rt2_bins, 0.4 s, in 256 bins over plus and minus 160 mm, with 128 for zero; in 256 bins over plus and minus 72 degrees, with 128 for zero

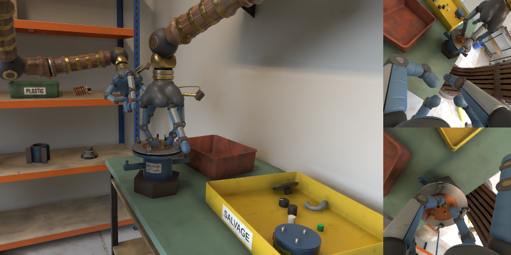R 451 -11 161, 0 0 -100, -100 9 0, 22, tips 0 -21 179, 146 0 158, 0 21 179, -146 0 157. L 499 291 219, -11 -76 -65, -10 -64 76, 14, tips 0 0 178, 34 0 132, 0 -34 132, -34 0 132. Base. Camera 16 -762 401, 57 79 -22, 82 -58 4

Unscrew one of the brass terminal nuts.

0 128 128 128 128 128 128 225 128 128 128 128 128 128 128 128 128 128 128 128 128 128 129 128 128 128 237 128 128 128 128 128 128 128 128 128 128 128 128 128 128 128
